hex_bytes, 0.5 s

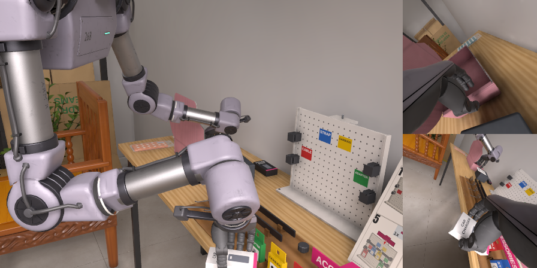R 46 448 593, 0 100 0, 14 0 99, 47, tips 16 14 124, 23 75 126, 5 75 125, -13 75 122, -33 71 109. L 71 514 1355, 0 100 0, 45 0 -89, 35, tips 15 -22 124, 23 -71 125, 5 -71 125, -13 -72 122, -33 -72 109. Base. Camera 588, 0 31 95, 100 0 0

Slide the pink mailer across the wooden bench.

800800800800800800AA28008008008008008008008008008008008008008008007F97FC8E8800800800A428007F380080080080080080D80080280C80080180C800800800800
